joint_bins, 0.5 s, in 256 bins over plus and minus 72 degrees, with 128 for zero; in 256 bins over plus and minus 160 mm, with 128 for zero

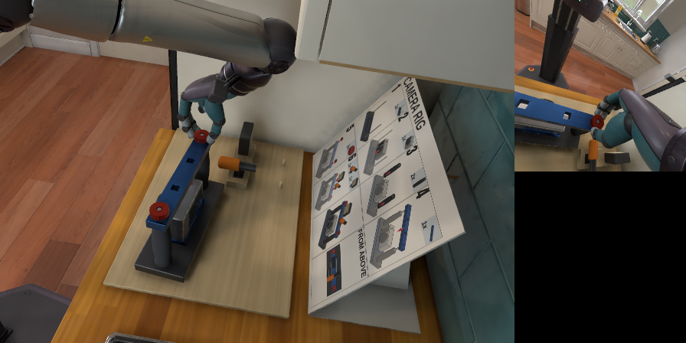R joints -7 70 47 55 -16 92 -128, 501 292 165, 0 1 -100, -98 18 0, 21, tips 15 28 124, 23 65 125, 6 64 125, -10 41 57, -21 41 52. Torso joints 865. Camera 753 -267 643, -18 72 -68, 94 33 10

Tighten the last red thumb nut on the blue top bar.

151 108 123 172 157 58 186 17 128 128 128 128 128 128 128 128 128 127 129 128 128 129 127 127
